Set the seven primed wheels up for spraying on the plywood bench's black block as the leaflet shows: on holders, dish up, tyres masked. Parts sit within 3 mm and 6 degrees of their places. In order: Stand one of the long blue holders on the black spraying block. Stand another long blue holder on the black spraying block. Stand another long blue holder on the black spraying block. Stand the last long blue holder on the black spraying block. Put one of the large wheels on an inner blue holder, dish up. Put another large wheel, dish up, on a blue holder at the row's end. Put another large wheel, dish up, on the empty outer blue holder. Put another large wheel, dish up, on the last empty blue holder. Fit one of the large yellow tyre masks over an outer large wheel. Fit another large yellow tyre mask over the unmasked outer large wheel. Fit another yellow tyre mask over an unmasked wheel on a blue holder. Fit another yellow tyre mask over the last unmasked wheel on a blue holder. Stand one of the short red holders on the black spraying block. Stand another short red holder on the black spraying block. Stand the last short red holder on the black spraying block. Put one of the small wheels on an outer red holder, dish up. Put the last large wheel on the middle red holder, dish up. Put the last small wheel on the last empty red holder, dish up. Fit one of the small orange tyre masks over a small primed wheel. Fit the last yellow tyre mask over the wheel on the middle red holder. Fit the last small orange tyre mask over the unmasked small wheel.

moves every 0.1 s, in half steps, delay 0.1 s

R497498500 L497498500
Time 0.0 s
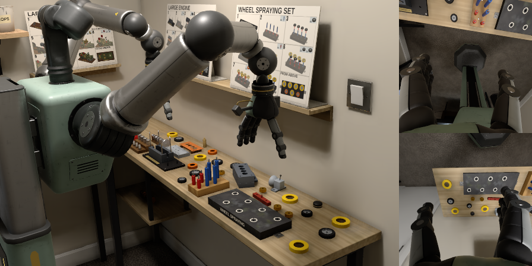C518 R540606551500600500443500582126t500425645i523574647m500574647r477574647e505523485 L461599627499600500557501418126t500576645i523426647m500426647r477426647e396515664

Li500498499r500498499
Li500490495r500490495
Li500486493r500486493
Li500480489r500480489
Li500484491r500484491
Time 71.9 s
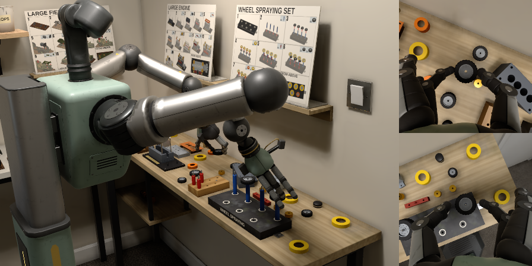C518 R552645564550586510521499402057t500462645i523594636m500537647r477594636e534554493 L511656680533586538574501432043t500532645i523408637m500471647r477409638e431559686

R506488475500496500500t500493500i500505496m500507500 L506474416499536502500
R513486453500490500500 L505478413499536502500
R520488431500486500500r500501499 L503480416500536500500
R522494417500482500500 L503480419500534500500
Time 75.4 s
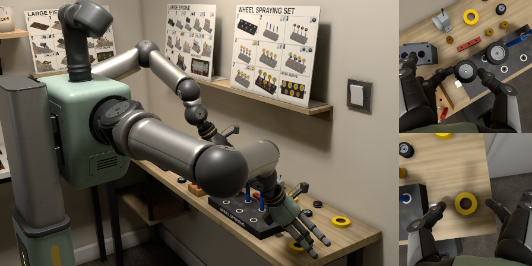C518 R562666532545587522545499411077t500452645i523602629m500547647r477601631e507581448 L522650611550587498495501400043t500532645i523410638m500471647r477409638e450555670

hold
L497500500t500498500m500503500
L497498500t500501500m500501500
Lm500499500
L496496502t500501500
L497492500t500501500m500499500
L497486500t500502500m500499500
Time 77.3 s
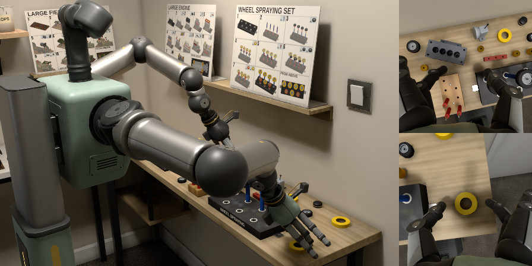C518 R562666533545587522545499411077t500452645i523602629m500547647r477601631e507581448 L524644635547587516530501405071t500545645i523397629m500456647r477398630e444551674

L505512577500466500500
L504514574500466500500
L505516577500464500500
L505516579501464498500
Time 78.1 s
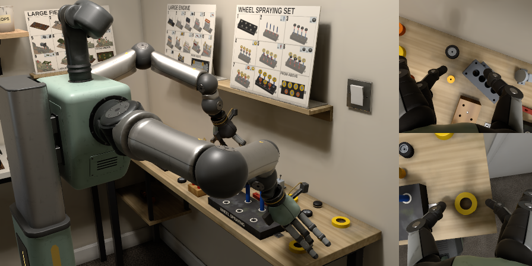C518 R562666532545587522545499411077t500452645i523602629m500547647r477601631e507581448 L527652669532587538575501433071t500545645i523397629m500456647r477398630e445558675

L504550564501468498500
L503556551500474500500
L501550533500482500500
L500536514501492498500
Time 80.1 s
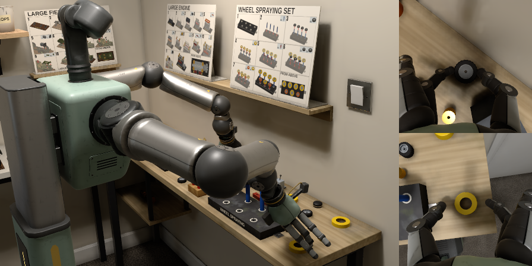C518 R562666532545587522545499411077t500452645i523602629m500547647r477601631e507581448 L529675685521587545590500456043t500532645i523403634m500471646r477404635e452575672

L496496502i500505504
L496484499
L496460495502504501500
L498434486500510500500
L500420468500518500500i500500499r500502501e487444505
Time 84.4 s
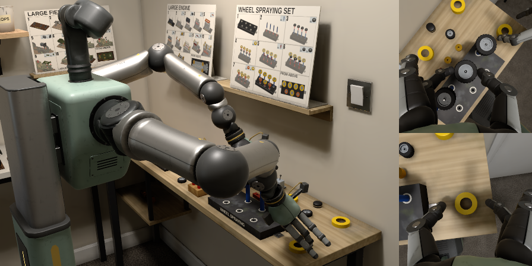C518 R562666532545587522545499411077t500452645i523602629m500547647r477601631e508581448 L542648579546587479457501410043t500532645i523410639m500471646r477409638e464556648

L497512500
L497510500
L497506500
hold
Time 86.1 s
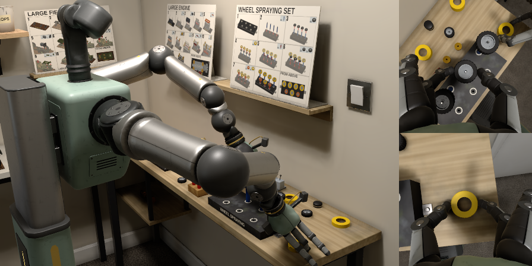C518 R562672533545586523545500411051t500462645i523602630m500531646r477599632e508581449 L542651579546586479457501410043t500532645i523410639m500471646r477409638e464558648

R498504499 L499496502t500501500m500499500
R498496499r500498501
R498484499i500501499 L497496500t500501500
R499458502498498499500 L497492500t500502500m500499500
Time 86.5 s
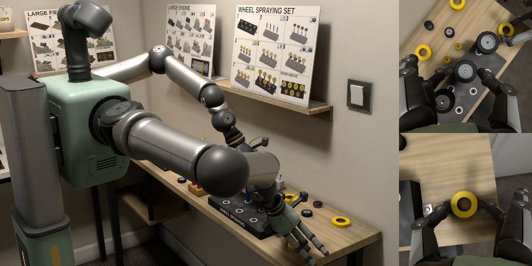C518 R562672533545586523545500411051t500462645i523594637m500531646r477596635e508581449 L542650579546587479457501410046t500533645i523410639m500469647r477409638e464558648

R495434507498494499500 L497484500t500504500m500497500
R494416513498490499500 L496476499t500507500i500496497m500493500r500496497
R491406523500486500500 L494470501t500509500i500492494m500490500r500493495
R488410538500480500500 L493472510500498500500t500511500i500491493m500489500r500491494
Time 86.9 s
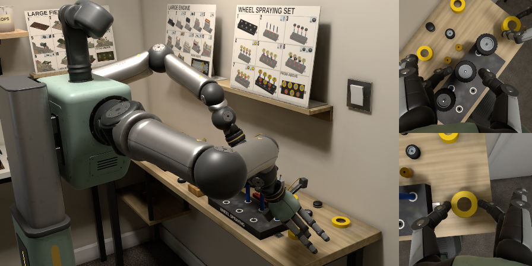C518 R562660534544586524549499413050t500463645i523593637m500531646r477591638e507581448 L542648579546586479457501410051t500536645i523409638m500467647r477408637e464556648

R483420552499474502500 L487476525500496500500t500511500i500492494m500489500r500493494
R480440559499472502500 L476480559500490500500t500508500i500494496m500493500r500495496
R479458564500472500500 L463484591498486499500
R477472567500472500500 L454492610498482499500i500499499
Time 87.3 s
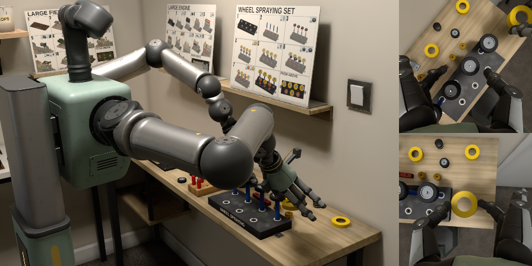C518 R558644544539587532564499423050t500463645i523593637m500531646r477591638e511577451 L539643586547586481461502408074t500547645i523399630m500455647r477400631e460553653

R476480572500470500500 L451498617498480499500i500499499
R477492567500470500500 L452502620501480498500
R481504555500476500500 L453504619501480498500
R487510535500484500500 L451508617498480499500
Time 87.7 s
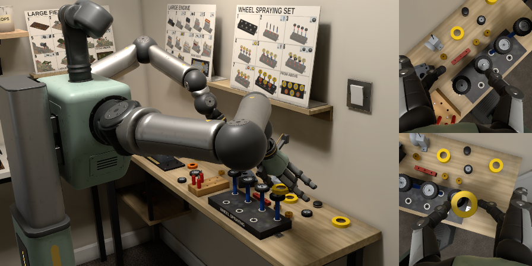C518 R554640557532587538577499437050t500463645i523593637m500531646r477591638e518571459 L531642608550586486472501404077t500548645i523399631m500454647r477398630e446551671

R492510519 L451510622498480499500e419506566
R494508505502496501500 L450510619500480500500
R496508499t500504499 L451510617501478498500
R498504499501500498500 L452512620501478498500
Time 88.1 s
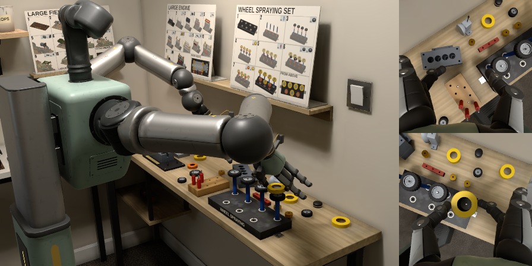C518 R552642564528587541584499445050t500463645i523593637m500531646r477591638e521571462 L519644637552585495489501401077t500549645i523399631m500454647r477398630e429553686

L452512620500480497500i500498498
L453512621500480497500
R497498500 L451514622501480498500e419520528
L451514622501478498500e423518522
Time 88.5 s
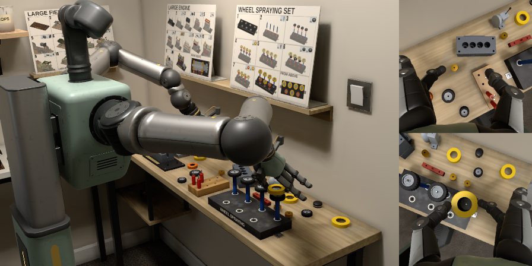C518 R552643564528586542584499445050t500463645i523593637m500531646r477591638e520571462 L509647663554584503504501400077t500549645i523399631m500454647r477398630e410558695

L452514620501478498500i500497497e427518517
L454514617500480500500e435522513
L454514617501480498500e440524509
L454516614500480497500e445520505
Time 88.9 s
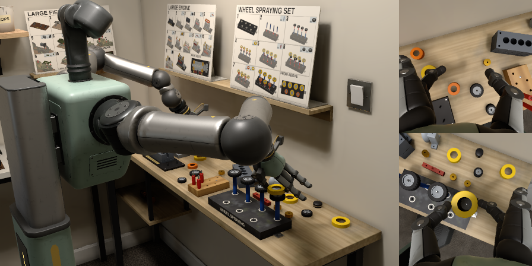C518 R552643564528586542584499445050t500463645i523593637m500531646r477591638e520571462 L499650689553584512520501402077t500549645i523399631m500454647r477398630e393562699

L453516619500480497500
L453514616501480498500
L452516620501478498500
L454514617501480498500
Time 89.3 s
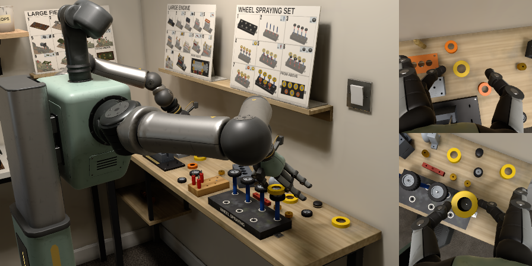C518 R552643564528586542584499445050t500463645i523593637m500531646r477591638e520571462 L491654712552583518533501405077t500549645i523399631m500454647r477398630e381566700

L454514617501480498500e486508500
L454514617501478498500
L454514617503478500500
L453516616503480500500
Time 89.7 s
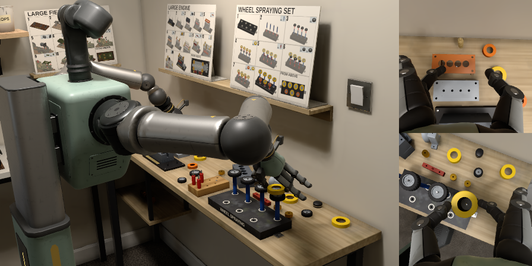C518 R552643564528586542584499445050t500463645i523593637m500531646r477591638e521571462 L479658741549583528549500413077t500549645i523399631m500454647r477398630e377569700

L454516617502480497500
L454516617502480497500
L454516614503480500500
L454516617503478500500
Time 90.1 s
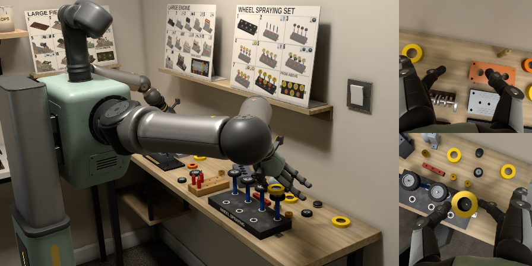C518 R552643564528586542584499445050t500463645i523593637m500531646r477591638e521571462 L470662764546582534560501420077t500549645i523399631m500454647r477398630e379573701

L455518615501478498500
L459518606501480498500
L464518589503484500500
L478512555503490500500
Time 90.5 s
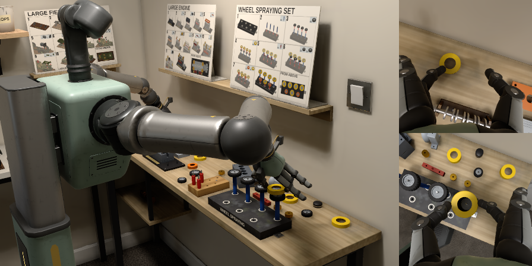C518 R552643564528586542584499445050t500463645i523593637m500531646r477591638e521571462 L459667793540582542573500431077t500549645i523399631m500454647r477398630e392580701

L492506519503494500500
L499500502
hold
hold
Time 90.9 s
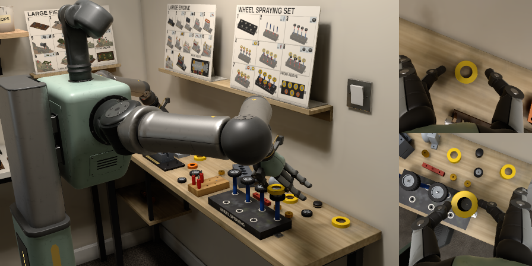C518 R552643564528586542584499445050t500463645i523593637m500531646r477591638e520571462 L456669801538581545576501435077t500549645i523399631m500454647r477398630e400586700

L500498497
hold
hold
L499496494
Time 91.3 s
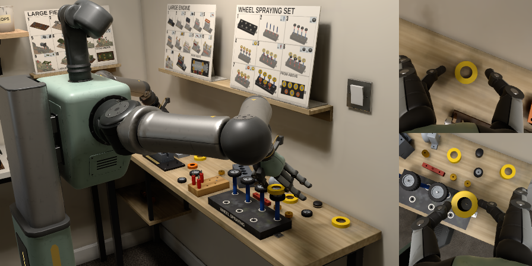C518 R552643564528586542584499445050t500463645i523593637m500531646r477591638e520571462 L457669801538581545576501435077t500549645i523399631m500454647r477398630e400586700

R499500494 L499496492
hold
hold
hold
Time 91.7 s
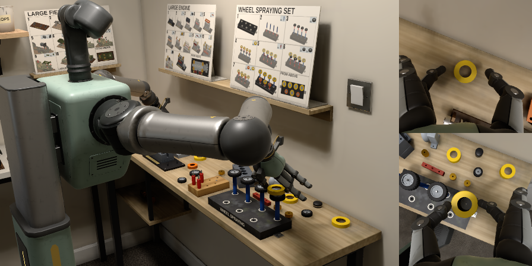C518 R552643564528586542584499445050t500463645i523593637m500531646r477591638e520571461 L457669800537581545576501435077t500549645i523399631m500454647r477398630e399585700

hold
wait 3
R500502497
R500506497
R498508496
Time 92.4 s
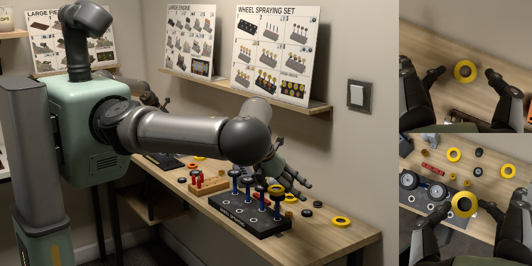C518 R552644564528586542584499445050t500463645i523593637m500531646r477591638e520571461 L457669800538581545576501435077t500549645i523399631m500454647r477398630e399585700

R498508496
R498510499
R498510499
R498512499
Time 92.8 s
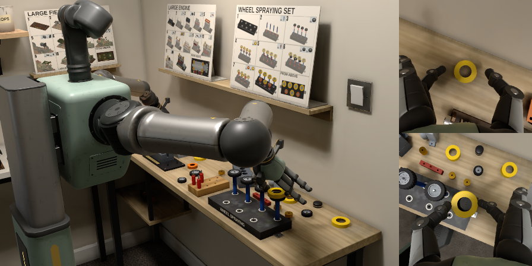C518 R552646563528586542584499445050t500463645i523593637m500531646r477591638e520572461 L457669800538581545576501435077t500549645i523399631m500454647r477398630e399585700

R500514497
R500510497
hold
hold
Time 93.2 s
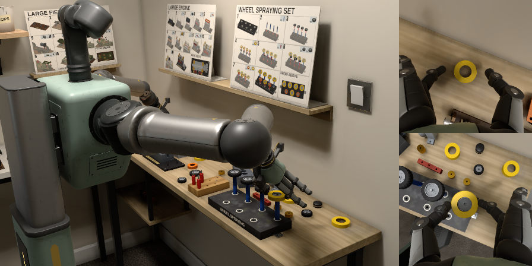C518 R552648563529586542584499445050t500464645i523593637m500531646r477591638e520573461 L457669800538581545576501435077t500549645i523399631m500454647r477398630e399585700

L500512497t500497500i500498498m500503500
L501526498t500493500m500507500
L501528498t500490500m500510500
L501520498t500490500m500512500
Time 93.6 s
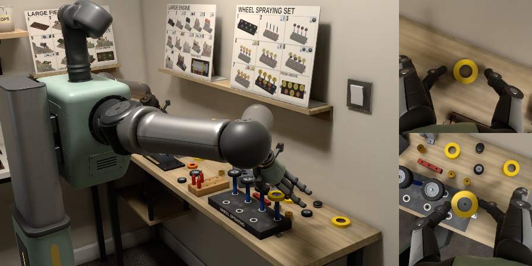C518 R552648563529586542584499445050t500464645i523593637m500531646r477591638e520573461 L457673800537581545576501435070t500545645i523400632m500457647r477398630e401588699

L498512496t500491500m500512500
L500506497t500490500m500505500
Lt500495500m500505500
Lt500499500m500502500
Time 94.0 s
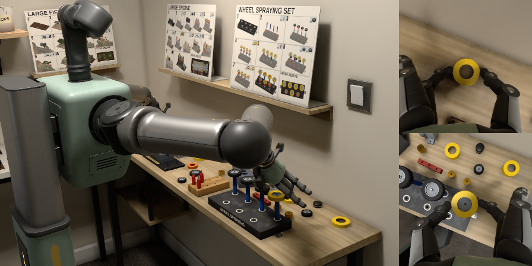C518 R552648563529586542584499445050t500464645i523593637m500531646r477591638e520573461 L457675800538581545576501435051t500537645i523400632m500468647r477398630e403591699

Lt500498499i500499499m500507499r500501501
L497502498i500501501r500503503
Lt500496499i500502502r500504504
Lr500504504
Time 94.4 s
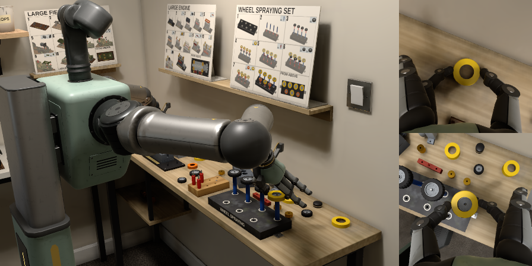C518 R552648563528586542584499445050t500464645i523593637m500531646r477591638e520573461 L457675800538581545576500435050t500537645i523401633m500469647r477399631e403591698

Rt500503500i500502498m500496500r500504497 L498500496i500502501
R498498499t500501500i500501499m500499500r500501499 L498494496i500502501r500502502
R498496499t500499500i500501500m500501500r500501500 L498484496
L501468488500502500500i500504503r500502501
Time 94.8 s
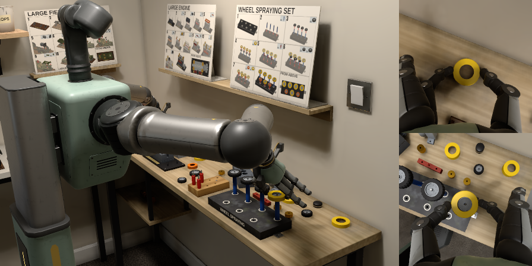C518 R552648563528586542584499445051t500463645i523591638m500532647r477591638e520573461 L457675800538581545576501435050t500537645i523404635m500469647r477402634e403591699

R498496499t500499500m500501500 L505456472500504500500
R500492497t500498500i500501499m500501500r500501500 L512450445500508500500
R500486497t500496500i500499501m500503500r500498501 L524450417500512500500
R498478499t500493500i500503498m500508500r500503498 L532454400500514500500
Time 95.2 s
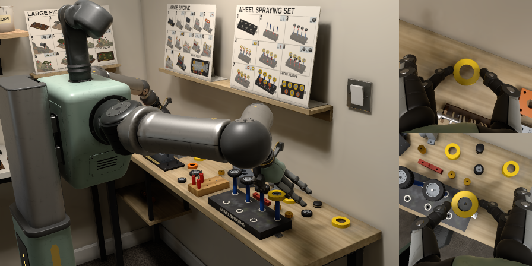C518 R552647563528586542584499445054t500462645i523592637m500533647r477592638e520573461 L459666792539581544573501432050t500537645i523408637m500469647r477408638e393581701

R498472499t500490500i500507495m500511500r500506495 L534462397500516500500
R503474500t500490500i500507494m500511500r500506496 L534470397499516502500
R508480499500502500500t500494500i500505496r500509493 L534476397497516500500
R518486498500506500500i500504497 L535478395498516499500
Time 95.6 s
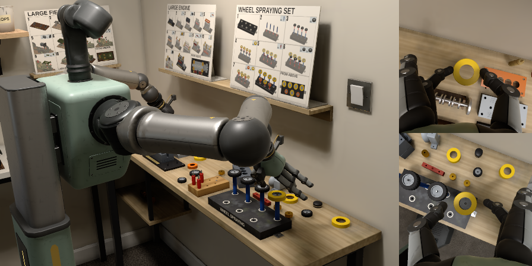C518 R552642563529586542584499445073t500453645i523597634m500544647r477594637e520572461 L467658770544581540565502424050t500537645i523408638m500469647r477409639e378573700

R530490499500510500500m500502500r500507494 L536478393500514500500
R557498499500518500500i500504496 L536480393500514500500
R583508500500526500500 L535482395497516500500e497484498
R590516500500528500500i500504496r500502498 L535484395497516500500
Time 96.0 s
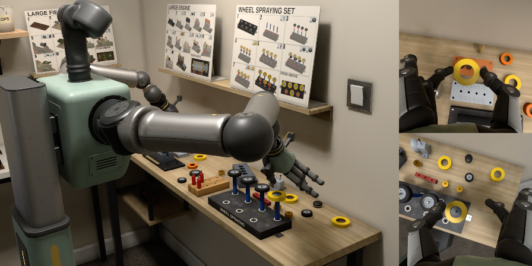C518 R560640563532586539579499439077t500452645i523599632m500546647r477600631e522570463 L474654750548580536558502419050t500537645i523408638m500469647r477409639e372571700

R583520500500526500500i500502498 L534484397500514500500
R583524500500526497500r500502498 L532486395500514500500
R586530500500526497500r500503497 L533484394500516500500
R586542500501528498500i500505496 L536486393499516502500
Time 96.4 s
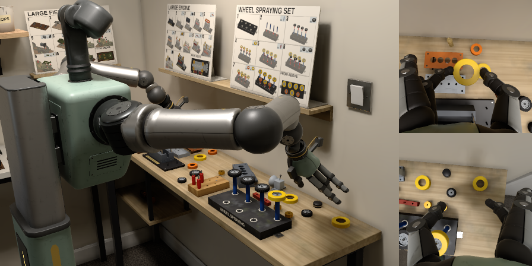C518 R582646564539587531563499422077t500452645i523598634m500547647r477600631e528569472 L483651725552581529547501412050t500537645i523408638m500469647r477409639e373569699

R582554499501526498500 L536486393499514502500e542484503
R563562501500522497500 L534486397500514500500e543480501
R544564500500516497500 L533488398500514500500e549480500
R521554498501510498500i500502498 L531488397498514499500e553480498
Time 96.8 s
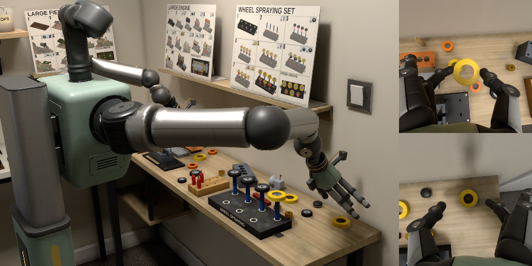C518 R598658564544587523548499413077t500452645i523601631m500547647r477600631e533572483 L491648702554581523537502407050t500537645i523408638m500469647r477409639e380566700

R507538497501506498500 L532488395498514499500
R500520500 L532488395500516500500
Ri500502498 L533488394500516500500
R497500500i500503497 L535490395499516502500
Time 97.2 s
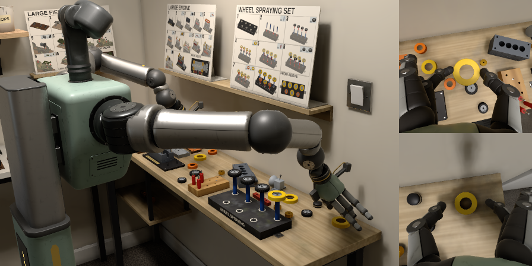C518 R600666564545586522545499411077t500452645i523600631m500547647r477600631e535575486 L499646679557581517527502404050t500537645i523408638m500469647r477409639e392562699

L535490395499514502500e585476480
L534488392500514500500e586476475
L534488397501514498500e582478470
L533492394500516500500
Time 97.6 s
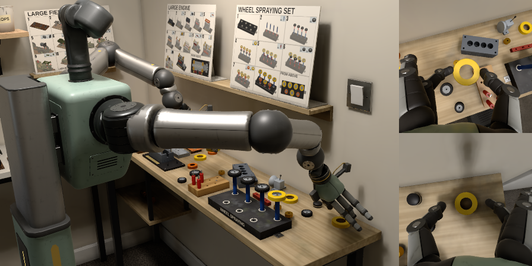C518 R600666564545586522545499411077t500452645i523601631m500547647r477600631e535575486 L507644656558581511516501401050t500537645i523408638m500469647r477409639e410557695

L532492395500516500500
L533492394498514499500
L534494397500514500500
L534498397500514500500
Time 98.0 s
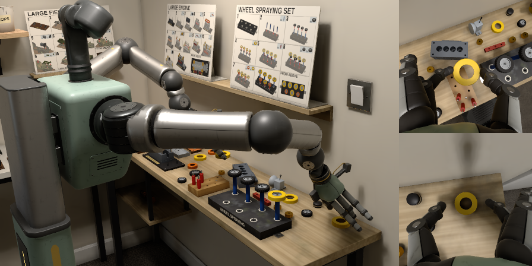C518 R600666564545586522545499411077t500452645i523601631m500547647r477600631e535575486 L515642633559581504505501400050t500537645i523408638m500469647r477409639e428554686

L532500400500514500500e573496441
L524504421500512500500e557500450
L517508441498510499500e540506464
L506508470e522510483
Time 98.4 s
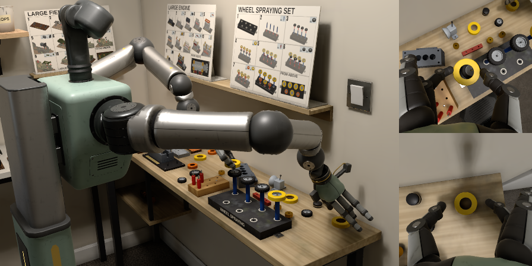C518 R600666564545586522545499411077t500452645i523601631m500547647r477600631e535575486 L521643614558581499496501400050t500537645i523408638m500469647r477409639e444553674

L501504491
hold
hold
hold
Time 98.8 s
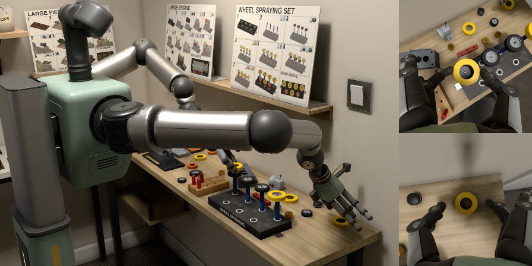C518 R600666564545586522545499411077t500452645i523601631m500547647r477600631e535575486 L522644611559581497495501400050t500537645i523408638m500469647r477409639e447554672

hold
hold
R496496502 L495500504
hold
hold
